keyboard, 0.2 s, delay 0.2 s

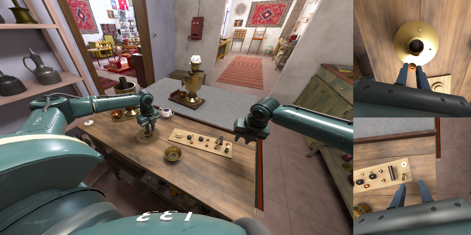R 295 408 356, 9 97 24, 93 0 -35, 33. L -147 471 482, -1 100 0, 70 0 72, 21. Base. Head 30 38. Camera 552, 0 62 79, 100 0 0

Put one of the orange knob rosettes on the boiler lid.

L> a12 q10 x21
